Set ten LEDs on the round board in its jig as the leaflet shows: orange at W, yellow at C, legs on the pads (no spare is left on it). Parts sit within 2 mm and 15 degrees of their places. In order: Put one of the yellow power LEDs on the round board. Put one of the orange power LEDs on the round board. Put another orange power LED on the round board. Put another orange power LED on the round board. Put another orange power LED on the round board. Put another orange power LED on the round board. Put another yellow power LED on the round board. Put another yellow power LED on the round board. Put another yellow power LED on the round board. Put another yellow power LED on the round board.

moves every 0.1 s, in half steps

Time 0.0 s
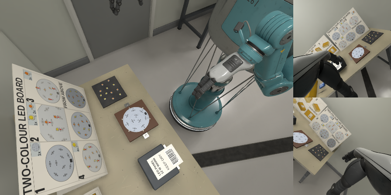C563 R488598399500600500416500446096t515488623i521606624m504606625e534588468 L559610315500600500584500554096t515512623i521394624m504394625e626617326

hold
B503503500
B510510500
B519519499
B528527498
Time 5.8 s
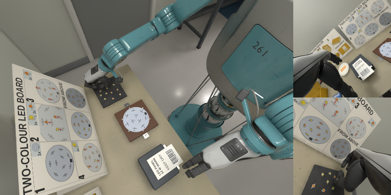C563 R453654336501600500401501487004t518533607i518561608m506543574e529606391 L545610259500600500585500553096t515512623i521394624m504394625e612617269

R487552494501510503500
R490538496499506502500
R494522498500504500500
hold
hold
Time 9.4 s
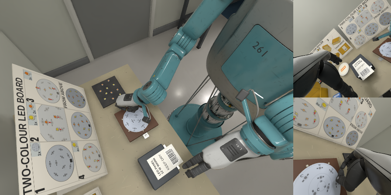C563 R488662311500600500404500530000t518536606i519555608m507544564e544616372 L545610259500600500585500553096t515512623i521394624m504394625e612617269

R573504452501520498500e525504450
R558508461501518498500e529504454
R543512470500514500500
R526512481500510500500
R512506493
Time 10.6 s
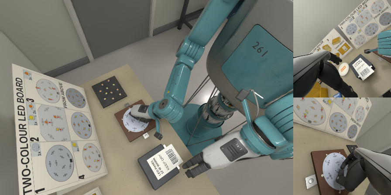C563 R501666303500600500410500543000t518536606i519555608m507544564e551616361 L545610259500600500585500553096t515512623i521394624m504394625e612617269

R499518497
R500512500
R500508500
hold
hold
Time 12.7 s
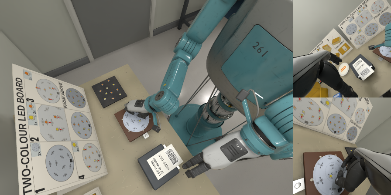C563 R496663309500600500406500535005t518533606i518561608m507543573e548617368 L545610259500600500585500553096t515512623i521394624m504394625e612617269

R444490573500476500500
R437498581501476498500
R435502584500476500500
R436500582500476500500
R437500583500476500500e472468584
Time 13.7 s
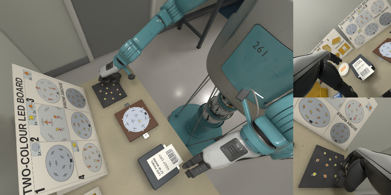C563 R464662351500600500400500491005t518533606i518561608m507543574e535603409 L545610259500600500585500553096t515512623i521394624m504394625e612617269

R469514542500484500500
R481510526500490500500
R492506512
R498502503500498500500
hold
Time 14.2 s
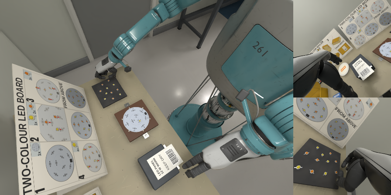C563 R459665357500600500402500483005t518533606i518561608m507543574e534600412 L545610259500600500585500553096t515512623i521394624m504394625e612617269

hold
R501510498
R501518498500498500500
R501522498
R500522500500498500500
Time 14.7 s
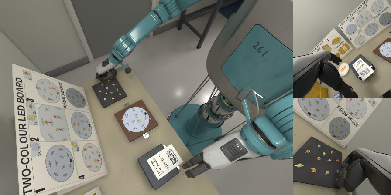C563 R459668357500600500402500482005t518533606i518561608m507543574e534601411 L545610259500600500585500553096t515512623i521394624m504394625e612617269

R500520500
R500518500
hold
R500504500
hold
hold
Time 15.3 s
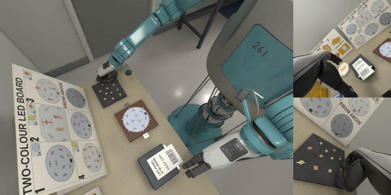C563 R459671357500600500402500481005t518533606i518561607m507543574e534602410 L545610259500600500585500553096t515512623i521394624m504394625e612617269

Rt500504501i500496501
hold
Rt500504500i500496500
Ri501495500
Ri501495500
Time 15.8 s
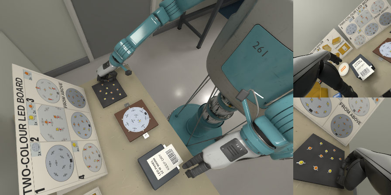C563 R459671357500600500402500481000t518537606i519556608m507543574e534602410 L545610259500600500585500553096t515512623i521394624m504394625e612617269

Rt500501500
Rt500499499i500500499
Rt500502498i500498498m500500498
R500498500m500500497
R500490500i500497499m500500497
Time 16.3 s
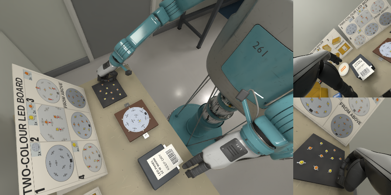C563 R459671357500600500402500481000t517536606i519555607m507543572e534602410 L545610259500600500585500553096t515512623i521394624m504394625e612617269

R503480495500498500500t501503499m500500497
R511476483500494500500m500500497
R520474465500490500500t500502499i500498499m500500497
R530474450500488500500m500500497e494498498
R536476435500484500500m500501498
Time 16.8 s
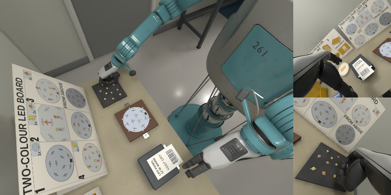C563 R464664349500600500404500474000t518536606i519555608m507543568e534601411 L545610259500600500585500553096t515512623i521394624m504394625e612617269

R546480425500484500500
R550486418498484499500
R551492416498484499500
R549498415500484500500
R549500415500484500500
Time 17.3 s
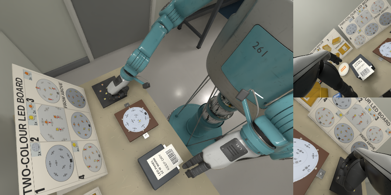C563 R477662327500600500409500460000t518536606i519555608m507544567e534606402 L545610259500600500585500553096t515512623i521394624m504394625e611617269

R551502416500484500500
R551502416500482500500
R548504421500482500500
R541510431500484500500e499508457
R533512445500486500500
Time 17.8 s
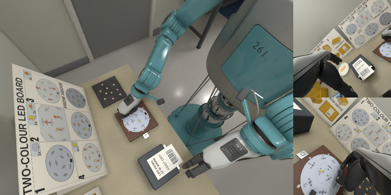C563 R489663307500600500416500446000t518536606i519555608m507544567e536610390 L545610259500600500585500553096t515512623i521394624m504394625e611617269

R524514458500488500500
R517512473
hold
R501502498498498499500
R499500502
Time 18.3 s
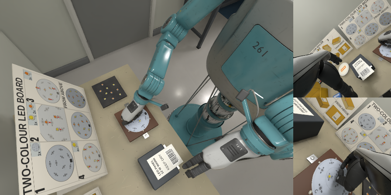C563 R492665302500600500418500442000t518536606i519555608m507544567e536611385 L545610259500600500585500553096t515512623i521394624m504394625e612617269

hold
hold
R500504500500496500500
R500506500500492500500
R498508499500490500500
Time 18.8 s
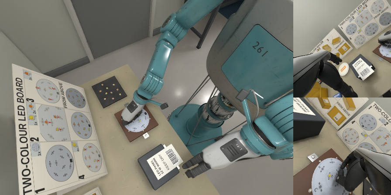C563 R492666302500600500421500439000t518536606i519555608m507544567e536611386 L545610259500600500585500553096t515512623i521394624m504394625e612617269

R498508499500488500500
R500510500
R500512500
R501512498
R500510500
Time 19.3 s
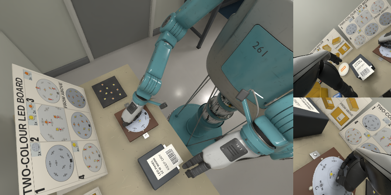C563 R492669302500600500423500436000t518536606i519555608m507544567e535611386 L545610259500600500585500553096t515512623i521394624m504394625e612617269

hold
hold
hold
Rt500501500i500499500
Rt501500500i500499500
Rt500499500i500501500
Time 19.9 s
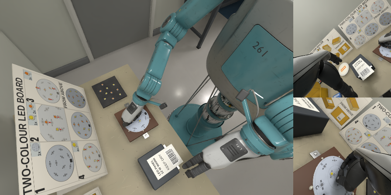C563 R492669302500600500423500436000t518536606i519555608m507544567e535611386 L545610259500600500585500553096t515512623i521394624m504394625e612617269

Rt500498500i500502500
Rt500497500i500503500
Rt500497500i499506500m500500502
Rm500499505
Rm500500505
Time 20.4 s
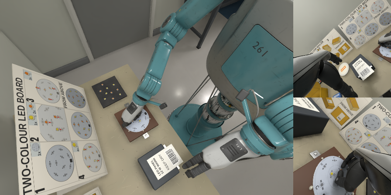C563 R492669302500600500423500436004t518533606i518560608m507544569e535611386 L545610259500600500585500553096t515512623i521394624m504394625e612617269

R500496500m500500502
R500488500m499500502
R497482505500496500500m499500502
R491478511500488500500
R482476521500480500500m500500502
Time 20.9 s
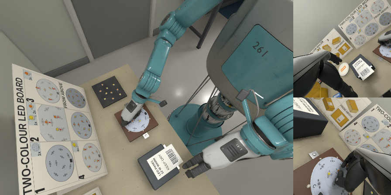C563 R491666303500600500426500433005t518533606i518561608m506544573e534609388 L545610259500600500585500553096t515512623i521394624m504394625e612617269

R473474530501472498500
R466480538501466498500
R459490545500464500500
R455498552500466500500
R456500555500466500500
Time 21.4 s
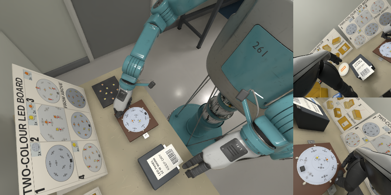C563 R482662314500600501448500414005t518533606i518562608m506543574e524599398 L545610259500600500585500553096t515512623i521394624m504394625e612617269

R454500554498466499500
R455500552499466497500
R457502549500466500500
R463508543500464500500
R471512534500468500500
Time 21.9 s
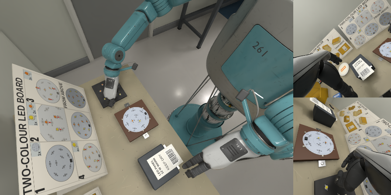C563 R471663327500600500477500403005t518533606i518562608m506543574e518591401 L545610259500600500585500553096t515512623i521394624m504394625e612617269

R478512524500476500500
R486510515500484500500
R494506506500492500500
hold
hold
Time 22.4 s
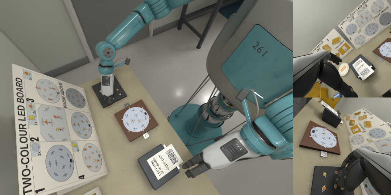C563 R467665330500600500490500400005t518533606i518562608m506543574e517592398 L545610259500600500585500553096t515512623i521394624m504394625e612617269

hold
R500508500
R500518500
R500522500500502500500
R500520500
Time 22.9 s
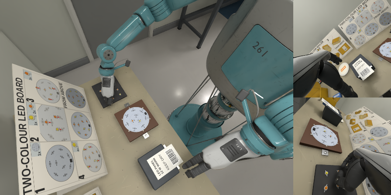C563 R467668330500600500489500401005t518533606i518562608m506543574e518593396 L545610259500600500585500553096t515512623i521394624m504394625e612617269

R500520500
R500518500
R500512500
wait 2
Rt499502500i500498500
Rt500505500i501496500
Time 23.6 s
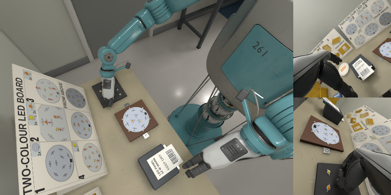C563 R467671330500600500489500401005t518533606i518561607m506543574e518594394 L545610259500600500585500553096t515512623i521394624m504394625e612617269

hold
Ri500496500
Ri500496501
Ri500496501
Rt500501500i501496500
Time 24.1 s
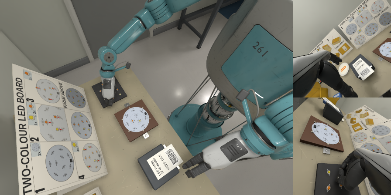C563 R467671330500600500489500401000t518537606i519556608m506543574e518594394 L545610259500600500585500553096t515512623i521394624m504394625e612617269

Rt500499499i500499499m500500499
Rt500502498i500498498m500500497
hold
R500500500t500504498i500497499m500500497
R500494500m500500497
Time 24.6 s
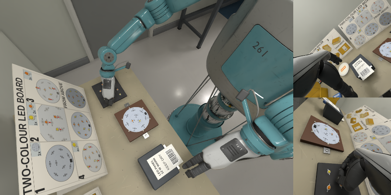C563 R467671330500600500489500401000t518536606i519555607m506544571e518594394 L545610259500600500585500553096t515512623i521394624m504394625e612617269

R503486499m500500497
R512478489m500500497
R526474478500498500500m500500497
R541472465500496500500
R555474455500494500500m500500497
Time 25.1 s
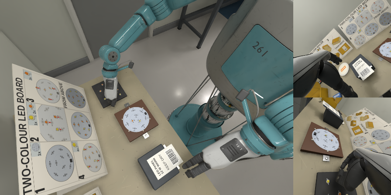C563 R473665326500600500491500400000t517537606i519555608m506544567e518593398 L545610259500600500585500553096t515512623i521394624m504394625e612617269

R570478445500494500500e500496507
R579484436e501502498
R575496439498496499500e503510488
R565508447498494499500
R550514458500494500500
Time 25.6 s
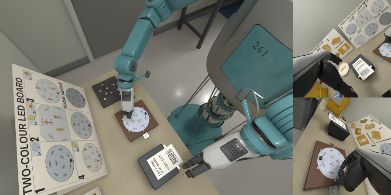C563 R491663311500600500495500400000t517537606i519555608m506544565e519594397 L545610259500600500585500553096t515512623i521394624m504394625e612617269

R537514472
R519508486
hold
R500500500
hold
hold
